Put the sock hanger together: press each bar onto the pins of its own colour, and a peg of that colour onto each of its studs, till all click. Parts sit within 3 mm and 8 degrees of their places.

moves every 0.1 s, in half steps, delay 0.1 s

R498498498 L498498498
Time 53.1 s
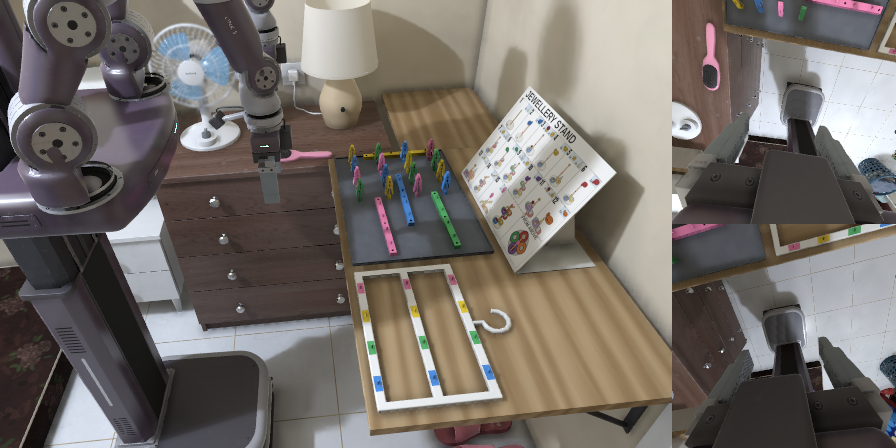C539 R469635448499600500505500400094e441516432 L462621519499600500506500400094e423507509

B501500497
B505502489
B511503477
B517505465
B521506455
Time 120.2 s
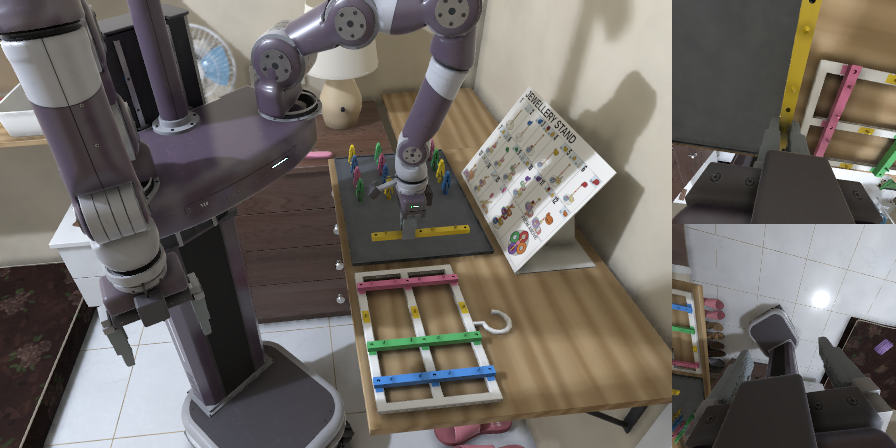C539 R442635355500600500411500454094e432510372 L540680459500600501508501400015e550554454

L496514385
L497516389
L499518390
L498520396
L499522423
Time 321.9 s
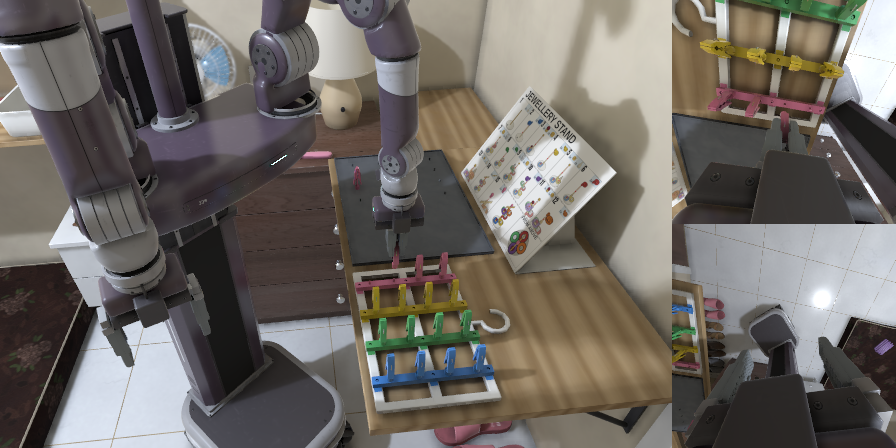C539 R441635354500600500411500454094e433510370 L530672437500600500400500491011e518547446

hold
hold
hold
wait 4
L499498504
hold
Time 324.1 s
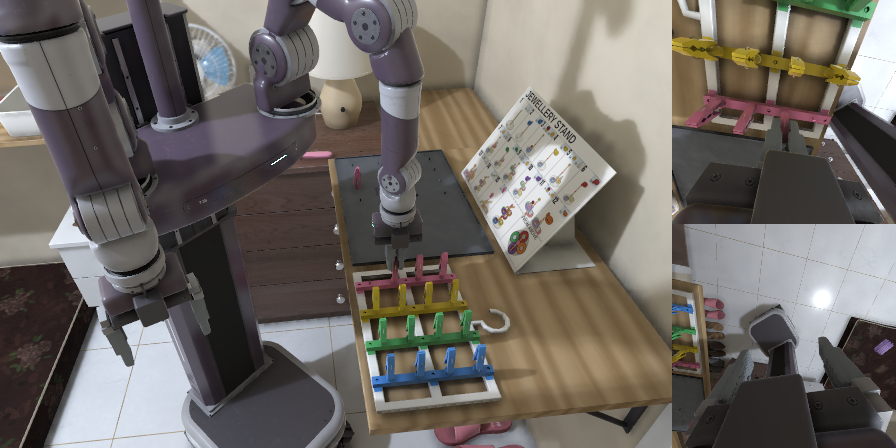C539 R441635355500600500411500454094e433510370 L530682437501600499400501491011e521556444

hold
hold
L496510503
L496502503e489504506
L496500503e489504506
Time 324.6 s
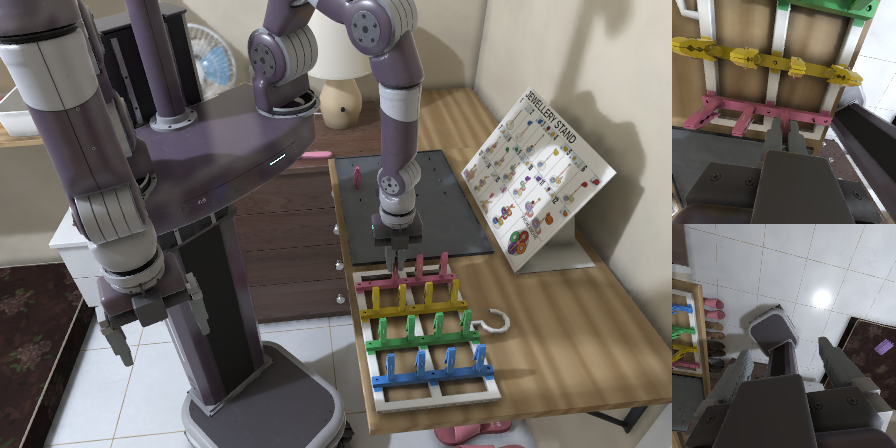C539 R441635355500600500411500454094e433510370 L530682437501600500400501491011e520556444

Le494504503
hold
hold
hold
L498500502500500500519
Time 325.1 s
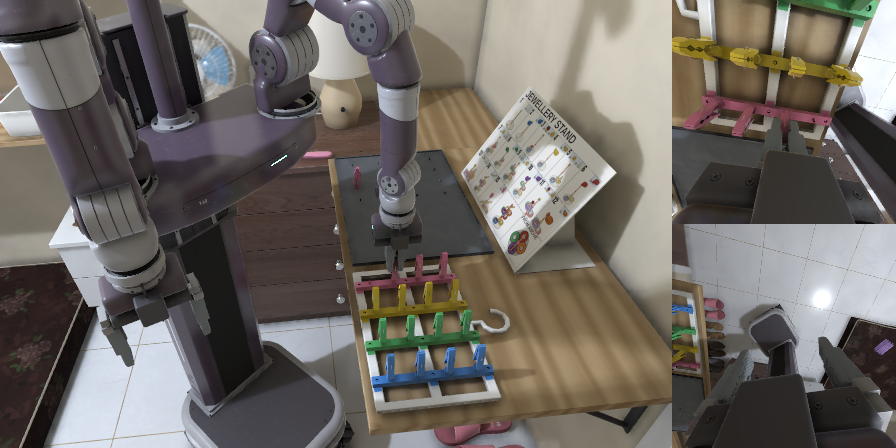C539 R442635354500600500411500454094e433510370 L530682437500600500400500491011e520557445

hold
hold
hold
hold
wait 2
L498482502
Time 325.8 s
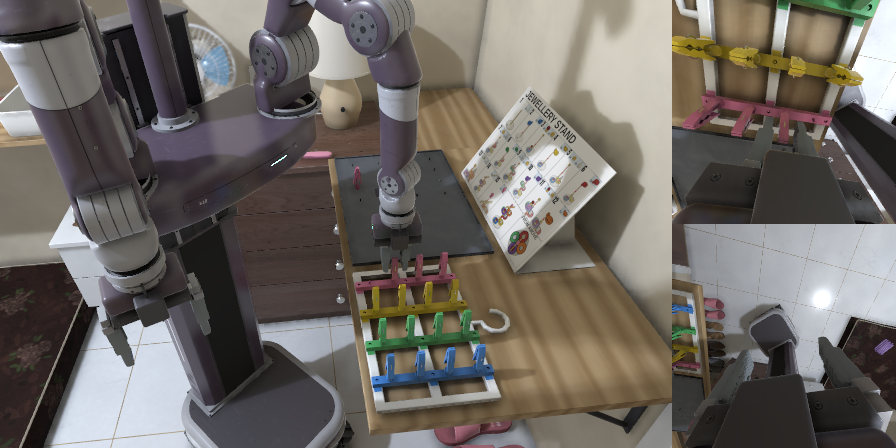C539 R442635354500600500411500454094e433510370 L530682437500600500400500491030e520557445

L498460502
L505444524500496500500
L515442554500490500500
L526458581500480500500
L531480596500470502500
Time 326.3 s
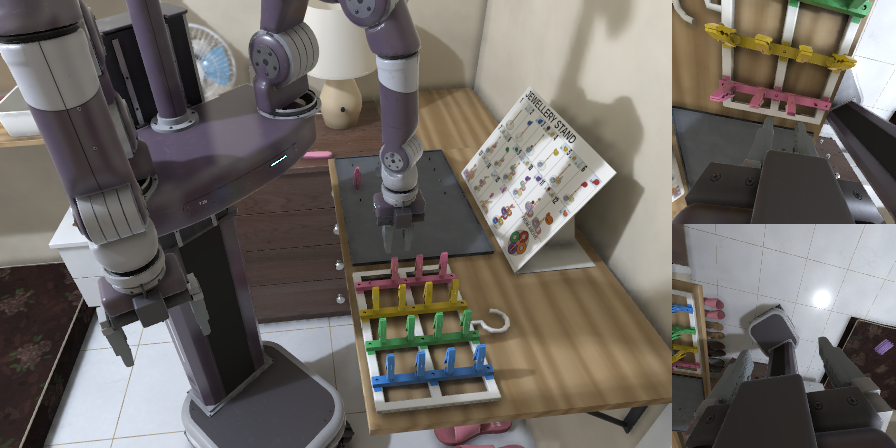C539 R441635354500600500411500454094e433510370 L533671446501600499401501484030e519546454

L529496598500464502500
L528502592502462500500
L523506585502460500500
L518506582502460500500
L517506578502460500500e511506555
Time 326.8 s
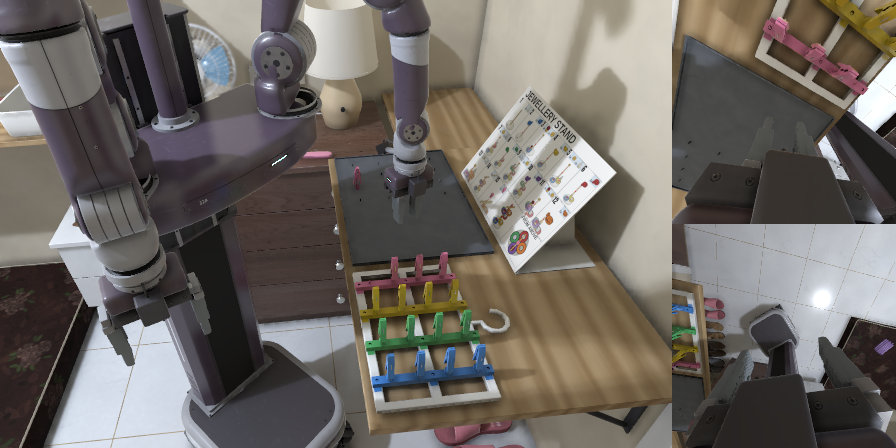C539 R442635355500600500411500454094e433510370 L540671469500600499412500452030e525546471

Re496502503 L513506577502462500500e506508554
L507506576502462500500
L502504575502462500500
L498506574502460500500
L494506574502460500500
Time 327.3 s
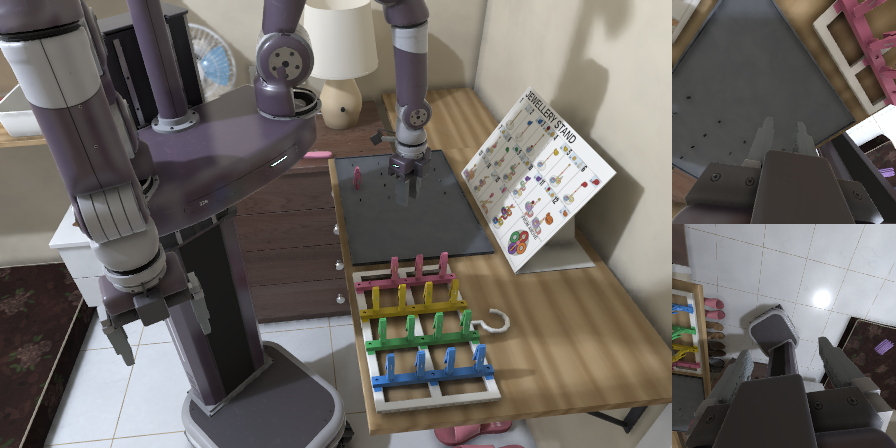C539 R442635355500600500411500454094e433510371 L542672487500600500433500425030e526548484

L483506571500462500500
L477504570500462500500
L466504568502460500500
L458506565502460500500
L453506564502462500500
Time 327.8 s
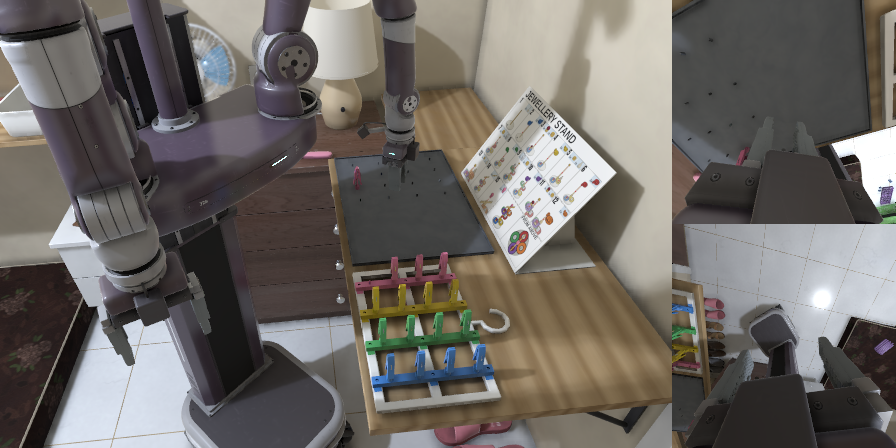C539 R442635355500600500411500454094e433510371 L535674504500600500463500407030e522549498

L451506564500462500500
L446506570500460502500
Re500500498 L443506572500460502500e457508553
L442508577502462500500
L438508581502464500500
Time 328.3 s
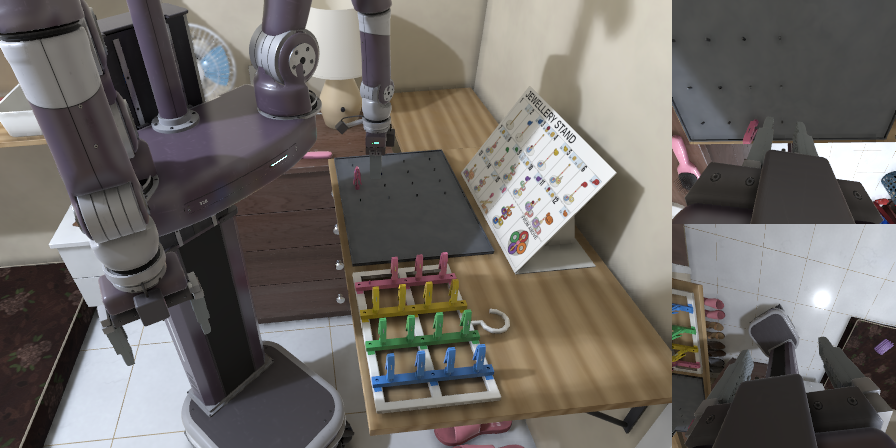C539 R442635355500600500411500454094e433510371 L524676520500600499493499400030e515550509

L444506570502474502500
L455504553500486502500
L475502529
L488500512
L496500503
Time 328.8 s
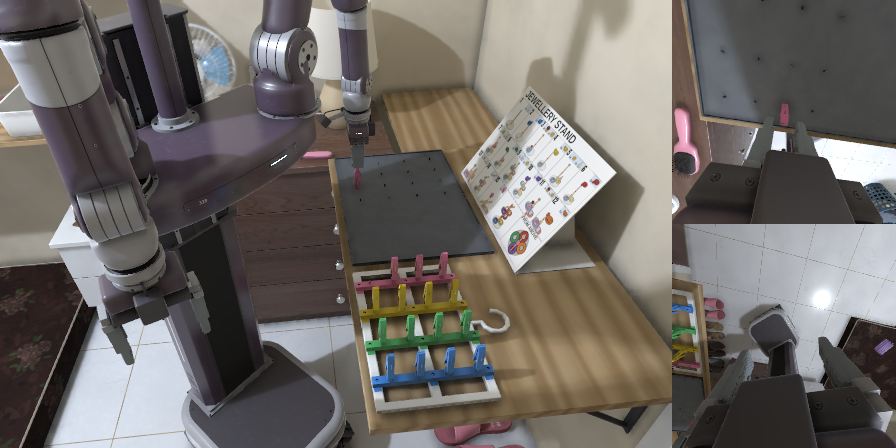C539 R441635355500600500411500454094e433510371 L514677533500600499508499400030e506552519

L498500500502498500500
hold
hold
hold
hold
L500498498
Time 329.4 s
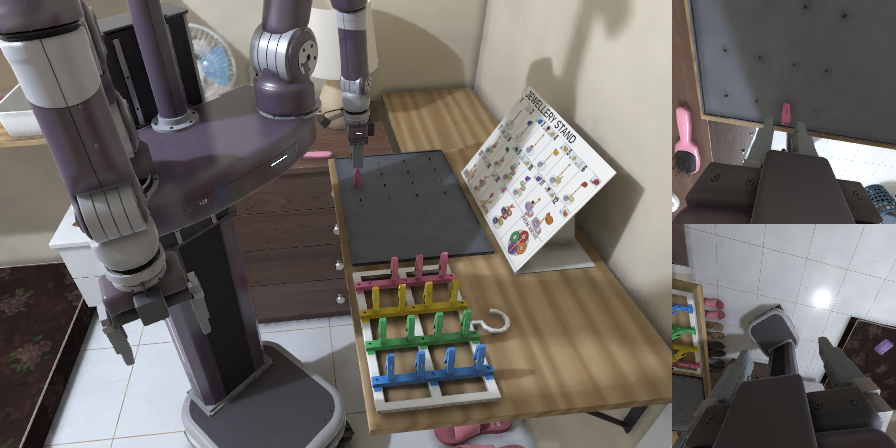C539 R441635355500600500411500454094e433510371 L513677534500600500509500400030e505552520

L501498496
hold
L500500498
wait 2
L500520498500502500500
L499542496500504500500
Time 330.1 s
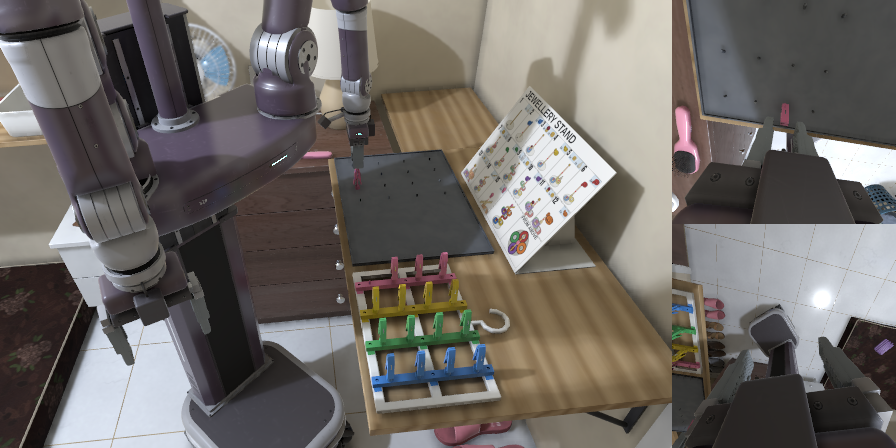C539 R441635355500600500411500454094e433510371 L514677533500600500509500400030e506554520

L499546496
L500536498
L500520500
hold
hold
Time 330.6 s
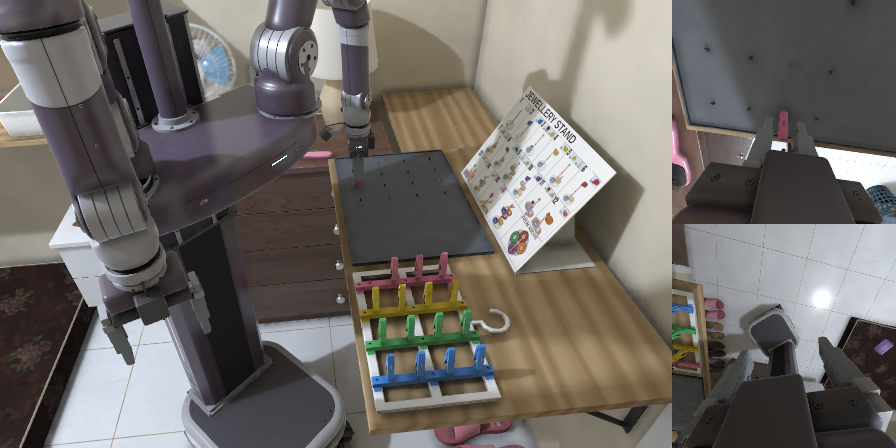C539 R442635355500600500411500454094e433510371 L514687533500600500507500400030e507561522

hold
hold
L498498500500500500470
hold
hold
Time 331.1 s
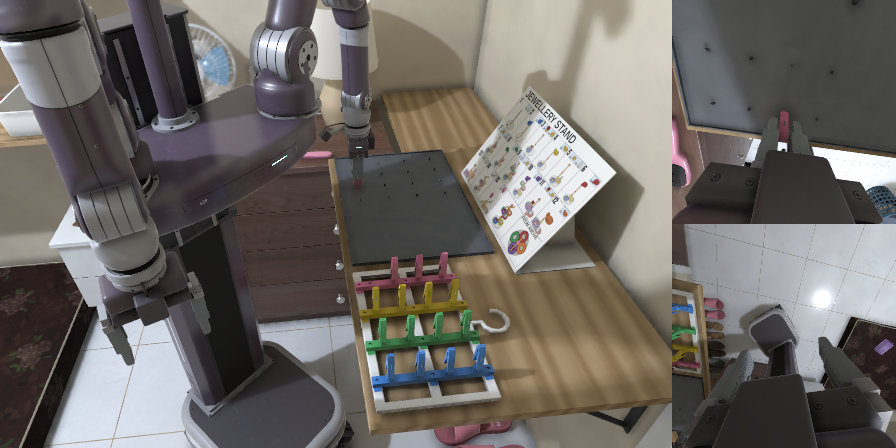C539 R442635355500600500411500454094e433510371 L514687533500600500507500400011e507561522

hold
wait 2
L500482498
L503464495
L513458473500506500500
L527464448500512500500e522466455
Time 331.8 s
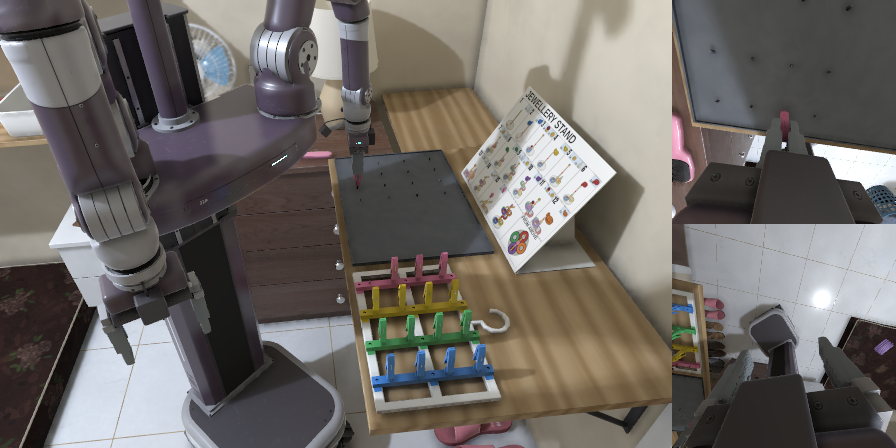C539 R441635355500600500411500454094e433510371 L515681531500600500506500400011e508555519

L540474425500522500500e526476436
L548480411498532500500e533484428
L548486411498536500500e533488430
L543490418498538500500
L540492423498538500500
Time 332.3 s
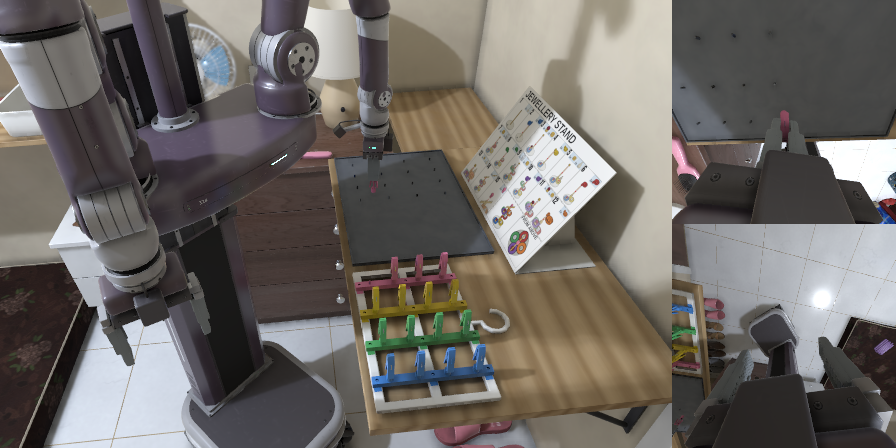C539 R442635355500600500411500454094e433510370 L525676513500600501483501402011e514551506

L535492426500538500500
L531492427500538500500
L529492427500538500500
L522492426498538498500
L516492428498538498500
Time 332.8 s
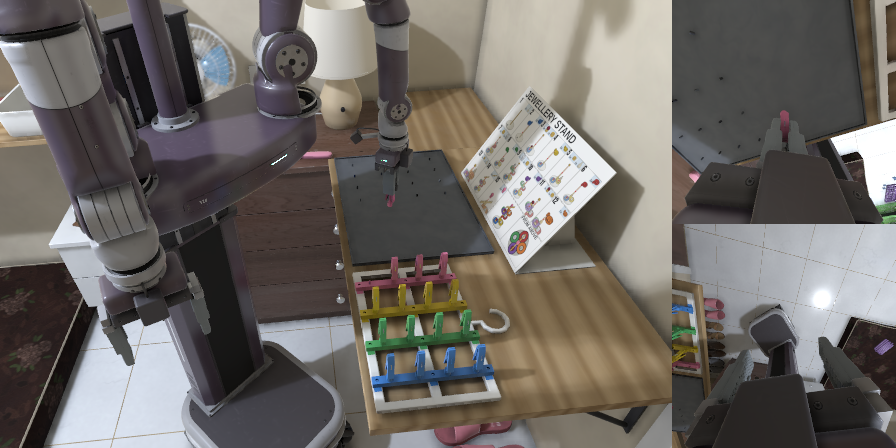C539 R442635355500600500411500454094e433510370 L534674495500600501451501413011e520549491

L508494427498538500500
L504494426498538500500
L494492428500538500500
L486492427500540500500
L476492429500538500500
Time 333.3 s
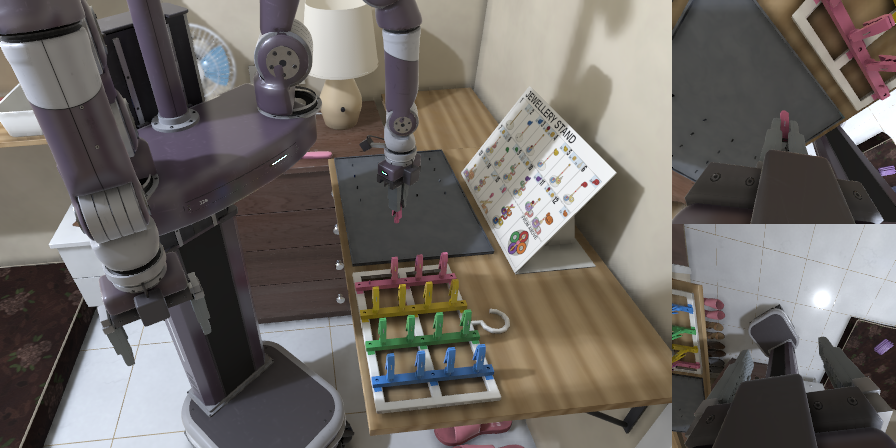C539 R442635355500600500411500454094e433510370 L535672474500600501422501437011e521547474

L468492429498538500500
L464494428498538500500
L463494426498538500500
L460496422498540500500
L455496417500538500500
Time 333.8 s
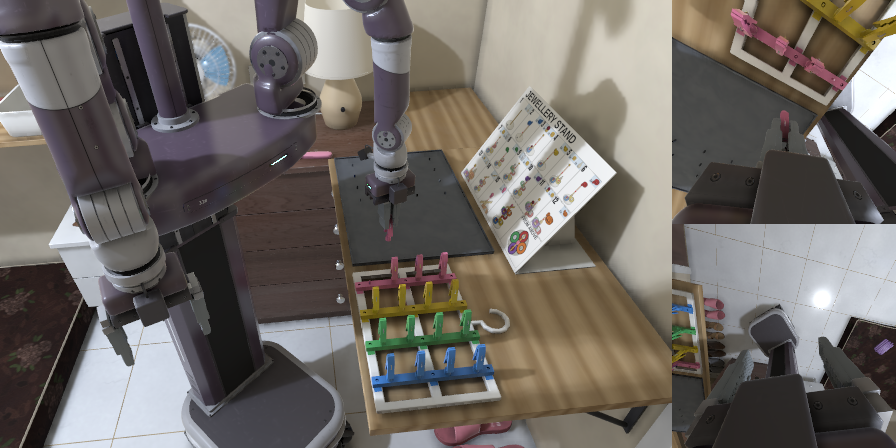C539 R442635355500600500411500454094e433510370 L527671456500600500406500467011e516545460

L453498413500536500500e479498423
Re500502502 L453502413500534500500e480500418
L462508432500524500500
L475512454500512500500
L488508478500504500500
